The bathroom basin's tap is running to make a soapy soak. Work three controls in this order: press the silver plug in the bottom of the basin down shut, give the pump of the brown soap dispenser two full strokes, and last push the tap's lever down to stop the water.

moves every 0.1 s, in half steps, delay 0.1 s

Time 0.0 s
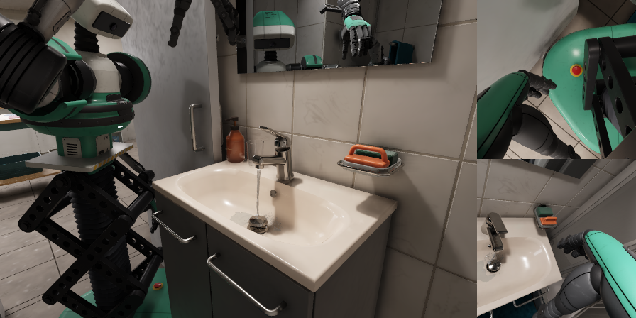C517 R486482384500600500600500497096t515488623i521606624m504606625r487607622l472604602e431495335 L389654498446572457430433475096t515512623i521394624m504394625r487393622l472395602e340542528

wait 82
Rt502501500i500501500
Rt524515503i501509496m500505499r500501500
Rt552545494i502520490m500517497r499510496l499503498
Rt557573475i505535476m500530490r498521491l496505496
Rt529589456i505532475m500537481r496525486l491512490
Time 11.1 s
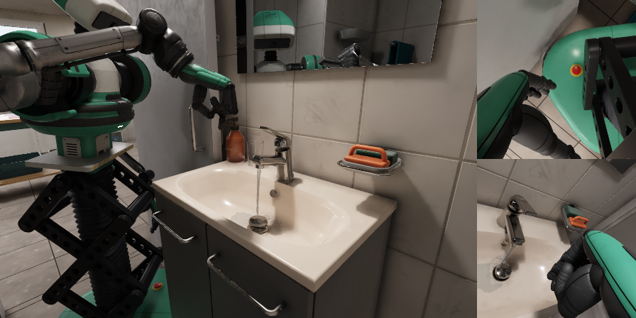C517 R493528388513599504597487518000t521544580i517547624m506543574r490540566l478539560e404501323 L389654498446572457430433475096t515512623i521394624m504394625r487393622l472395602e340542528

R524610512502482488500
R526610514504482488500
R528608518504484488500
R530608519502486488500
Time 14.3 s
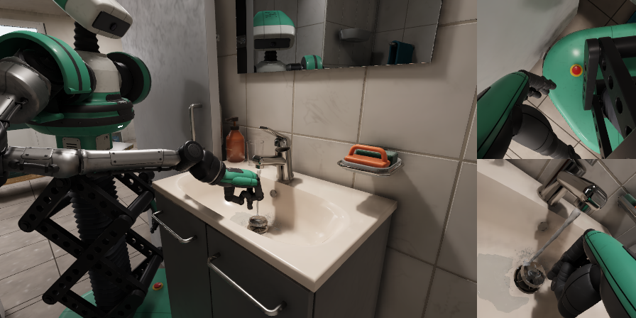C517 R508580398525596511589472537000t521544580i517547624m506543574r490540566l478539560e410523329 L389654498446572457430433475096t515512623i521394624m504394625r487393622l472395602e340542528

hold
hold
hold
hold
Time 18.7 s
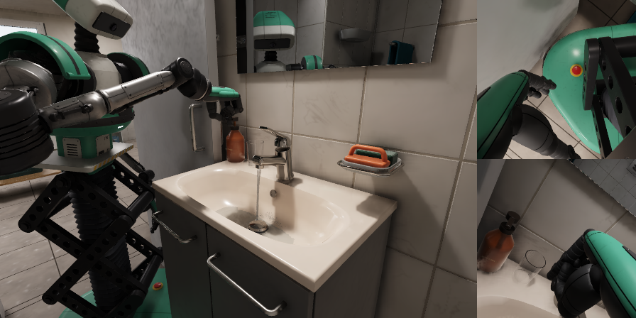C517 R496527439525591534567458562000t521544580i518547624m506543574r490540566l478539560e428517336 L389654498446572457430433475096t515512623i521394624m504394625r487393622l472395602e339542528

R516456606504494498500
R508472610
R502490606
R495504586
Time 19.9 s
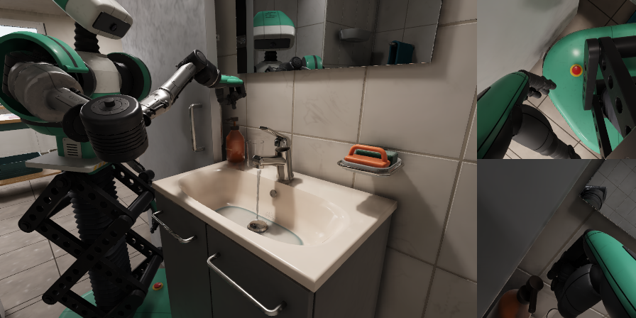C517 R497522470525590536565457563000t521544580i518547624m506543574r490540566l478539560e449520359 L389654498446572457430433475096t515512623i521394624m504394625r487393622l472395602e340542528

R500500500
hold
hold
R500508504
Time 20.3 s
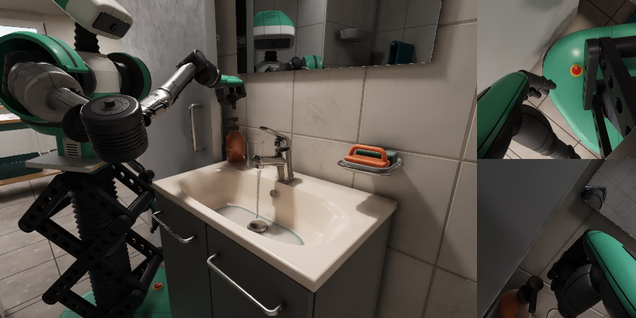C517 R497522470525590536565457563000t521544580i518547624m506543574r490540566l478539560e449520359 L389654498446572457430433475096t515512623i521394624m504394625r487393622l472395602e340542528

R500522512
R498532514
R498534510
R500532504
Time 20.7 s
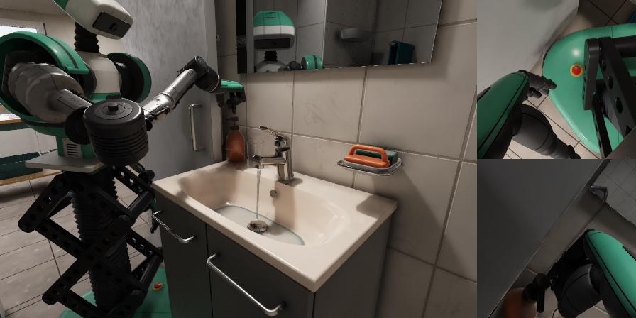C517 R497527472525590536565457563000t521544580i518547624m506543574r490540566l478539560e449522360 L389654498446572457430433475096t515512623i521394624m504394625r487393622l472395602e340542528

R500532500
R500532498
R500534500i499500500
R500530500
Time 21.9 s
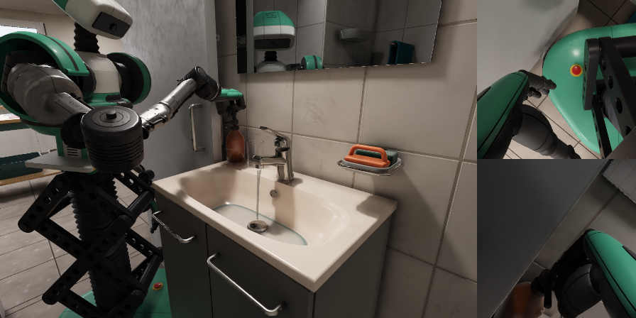C517 R497531472525590537564456563000t521544580i517548625m506543574r490540566l478539560e448525360 L389654498446572457430433475096t515512623i521394624m504394625r487393622l472395602e340542528

R502478500
hold
R500504500i500501500
R500516500
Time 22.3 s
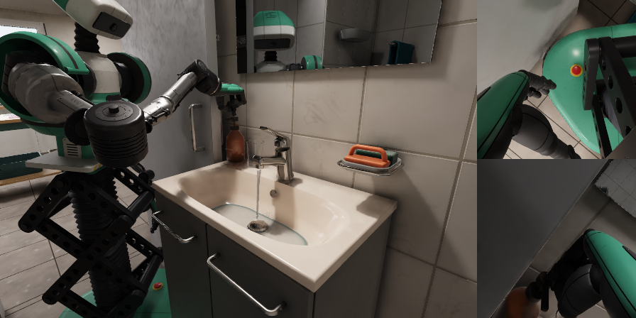C517 R497528472525590536565457563000t521544580i517546624m506543574r490540566l478539560e449523360 L389654498446572457430433475096t515512623i521394624m504394625r487393622l472395602e340542528

R500526498
R500530498
R500530500
R500530500i500501500
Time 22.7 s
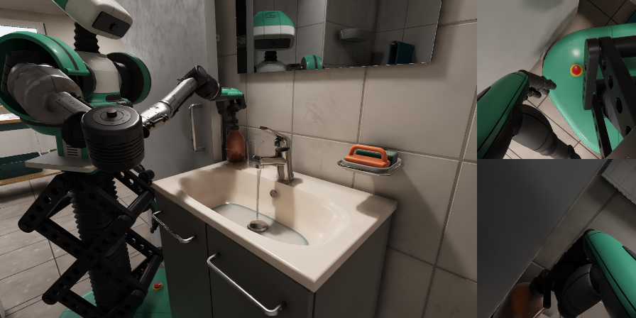C517 R497533472525589537564456563000t521543580i518546624m506543574r490540566l478539560e447525359 L389654498446572457430433475096t515512623i521394624m504394625r487393622l472395602e340542528

R500524500
hold
Ri500501500
hold
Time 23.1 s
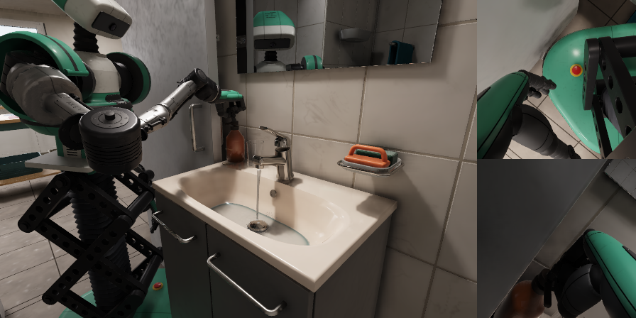C517 R497533472526589537564455563000t521543580i518546624m506543574r490540566l478539560e447526359 L389654498446573457430433475096t515512623i521394624m504394625r487393622l472395602e340542528

hold
R502500502i499502501
R502476500
R506444490498502500500i499502501
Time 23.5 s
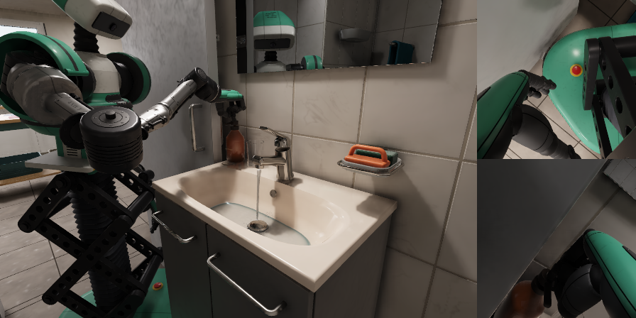C517 R497532472525589537564456563000t521543580i517547624m506543574r490540566l478539560e447525359 L389654498446572457430433475096t515512623i521394624m504394625r487393622l472395602e340542528

R512428474498504500500i499503501
R521438444498508498500
R531466415498512498500i500499500
R534486399498516498500
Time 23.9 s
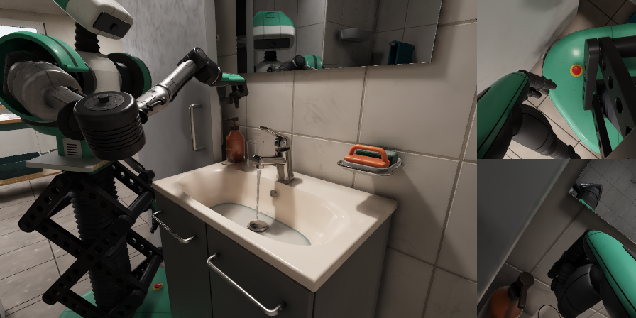C517 R500520464527590534567457561000t521544580i517550625m506543574r490540566l478539560e448519357 L389654498446572457430433475096t515512623i521394624m504394625r487393622l472395602e340542528

R536492397496518498500
R536496397496518498500
R538496399496518496500
R538500399496518496500
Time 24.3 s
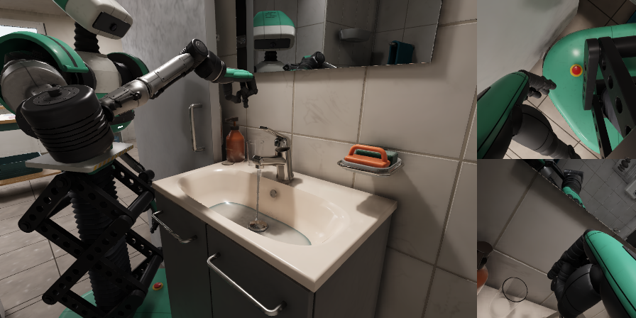C517 R509519440533590528574456552000t521544580i517548625m506543574r490540566l478539560e437515342 L389654498446572457430433475096t515512623i521394624m504394625r487393622l472395602e340542528

R540502401496518498500
R542514405496516498500
R543522415496514498500
R535526437
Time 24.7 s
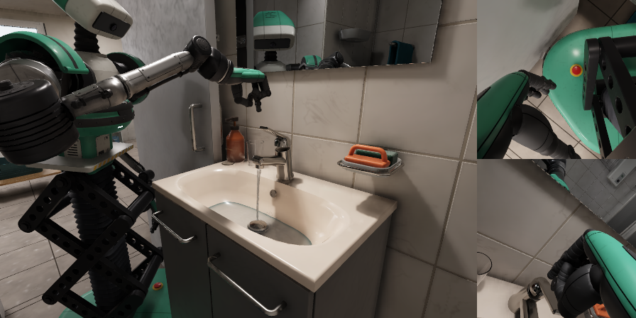C517 R518521420538590522578456544000t521544580i517548625m506543574r490540566l478539560e429513335 L389654498446572457430433475096t515512623i521394624m504394625r487393622l472395602e340542528

R527524460
R516516480500502500500
hold
hold
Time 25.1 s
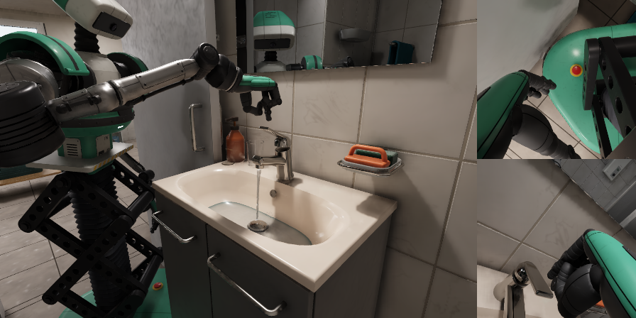C517 R521525415538590521579456543000t521544580i517548625m506543574r490540566l478539560e427513334 L389654498446572457430433475096t515512623i521394624m504394625r487393622l472395602e340542528

hold
hold
hold
R500512500
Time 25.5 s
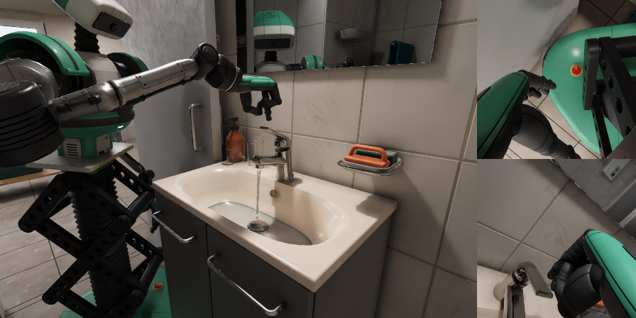C517 R521525415538590521579456543000t521544580i517548625m506543574r490540566l478539560e427513334 L389654498446572457430433475096t515512623i521394624m504394625r487393622l472395602e340542528

R498522500
R496530498
R494528496
R494528494
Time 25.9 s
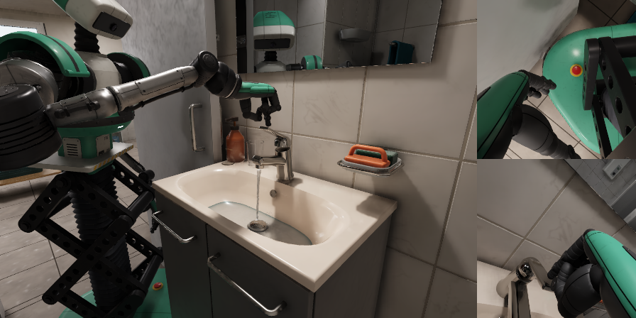C517 R521530415538590521579456543000t521544580i517548625m506543574r490540566l478539560e425515333 L389654498446572457430433475096t515512623i521394624m504394625r487393622l472395602e340542528

R494528494
R494530496
R496528498
R498520498
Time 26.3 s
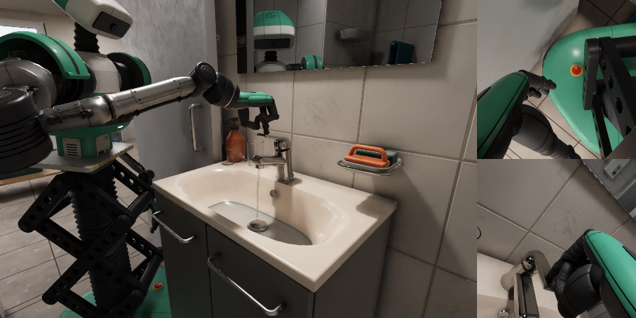C517 R520534414538590521579456543000t521544580i517548625m506543574r490540566l478539560e423516332 L389654498446572457430433475096t515512623i521394624m504394625r487393622l472395602e340542528

Ri500499500
R502510500
hold
hold
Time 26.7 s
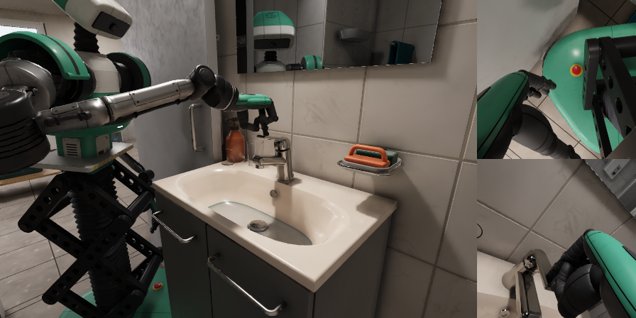C517 R519535414539590521579456543000t521544580i517548625m506543574r490540566l478539560e423516332 L389654498446572457430433475096t515512623i521394624m504394625r487393622l472395602e340542528

R500490500
R498466498
R490432490
R476412482
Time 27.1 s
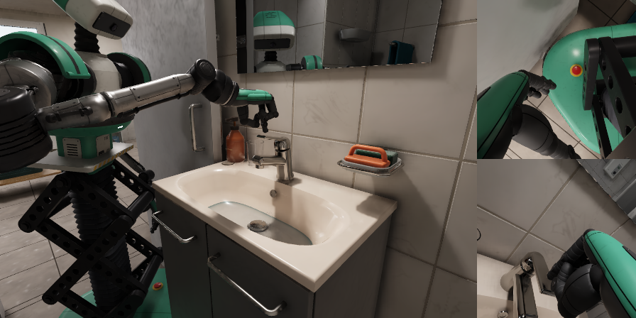C517 R519528413538590521579456543000t521544580i517546624m506543574r490540566l478539560e423514332 L389654498446572457430433475096t515512623i521394624m504394625r487393622l472395602e340542528

R458410473i500501501
R445422467
R451440469
R466460477
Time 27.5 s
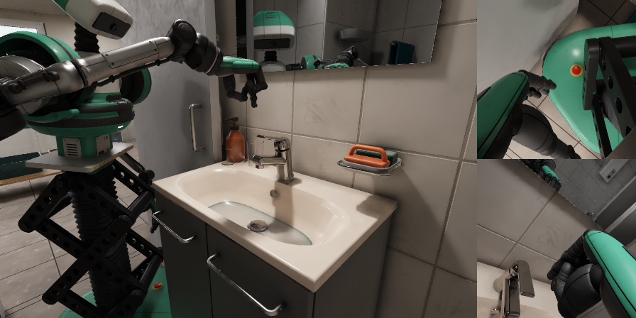C517 R510513408539590521579456543000t521544580i518547624m506543574r490540566l478539560e418508328 L389654498446572457430433475096t515512623i521394624m504394625r487393622l472395602e340542528

R482480488
hold
hold
hold
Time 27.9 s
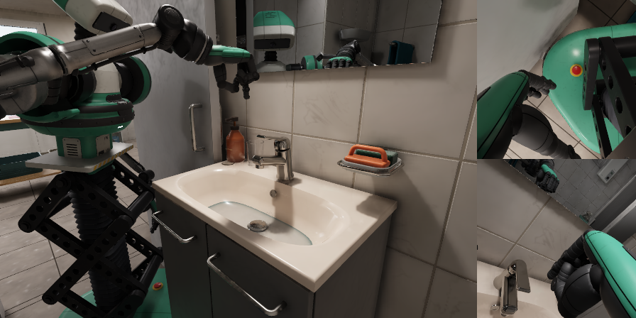C517 R507510405538590521579456543000t521544580i518548624m506543574r490540566l478539560e414505326 L389654498446572457430433475096t515512623i521394624m504394625r487393622l472395602e340542528

Rt500501502i499503501m500500501
Rt499499517i499518504m500501511r500499505l500499501
Rt497481538i500536504m499511532r499502526l500497514
Rt496458541i502546501m498540547r498529551l498510539
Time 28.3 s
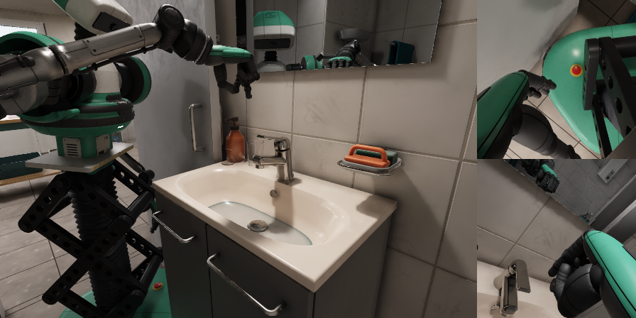C517 R507510405538590521579456543000t520544590i516558627m506543581r490539569l478538561e414505326 L389654498446572457430433475096t515512623i521394624m504394625r487393622l472395602e340542528

Rt496448525i504540496m498559538r498557549l495543546
Rt498463507i504524496m499551518r499558528l493565527
Rt499482498m500524502r499541505l495554504
Rt499493498m500509499r500516498l499526494
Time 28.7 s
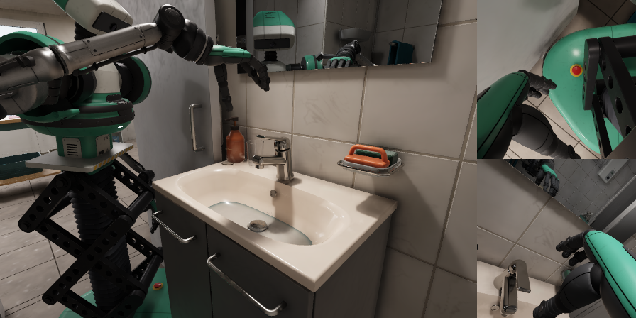C517 R507510405538590521579456543094t516493625i520603625m504601626r488594624l472588609e414505326 L389654498446572457430433475096t515512623i521394624m504394625r487393622l472395602e340542528

Rr500508498l501509496
Ri500501500
Rl500502499
Rm500501500
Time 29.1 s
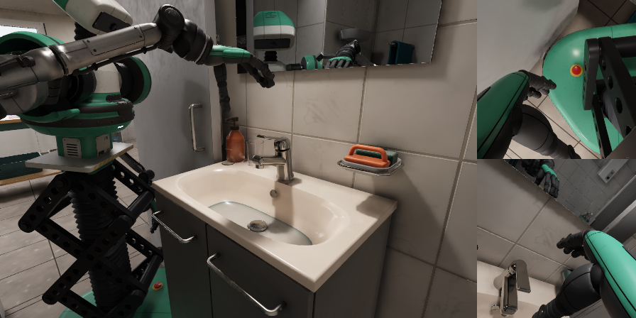C517 R507510405538590521579456543096t515488623i521606624m504606625r488606622l472603603e414505326 L389654498446572457430433475096t515512623i521394624m504394625r487393622l472395602e340542528

hold
hold
hold
hold
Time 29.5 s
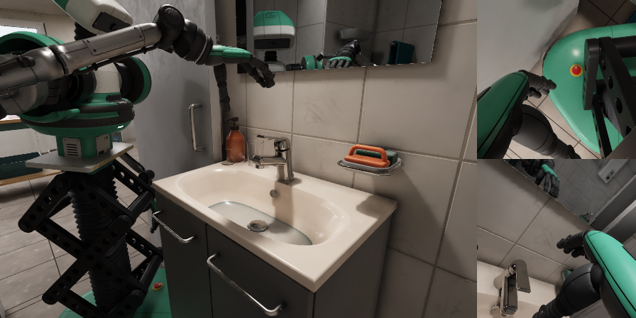C517 R507510405538590521579456543096t515488623i521606624m504606625r488606621l472604602e414505326 L389654498446572457430433475096t515512623i521394624m504394625r487393622l472395602e340542528

hold
hold
hold
hold
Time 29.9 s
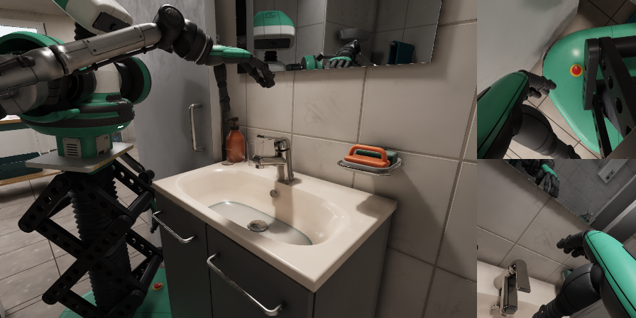C517 R507510405538590521579456543096t515488623i521606624m504606625r488606621l472604602e414505326 L389654498446572457430433475096t515512623i521394624m504394625r487393622l472395602e340542528

hold
hold
hold
hold
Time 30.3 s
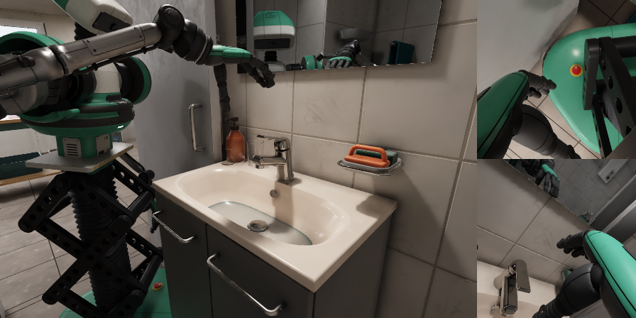C517 R507510405538590521579456543096t515488623i521606624m504606625r488606621l472604602e414505326 L389654498446572457430433475096t515512623i521394624m504394625r487393622l472395602e340542528

hold
hold
hold
hold
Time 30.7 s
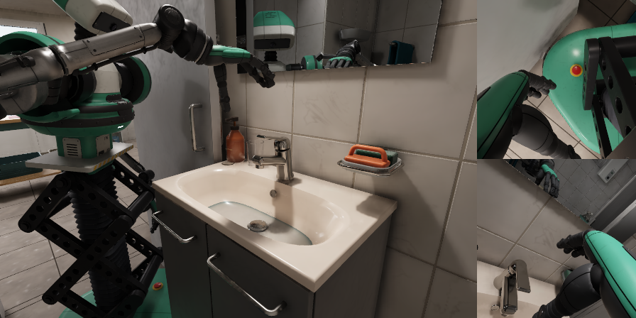C517 R507510405538590521579456543096t515488623i521606624m504606625r488606621l472604602e414505326 L389654498446572457430433475096t515512623i521394624m504394625r487393622l472395602e340542528

done
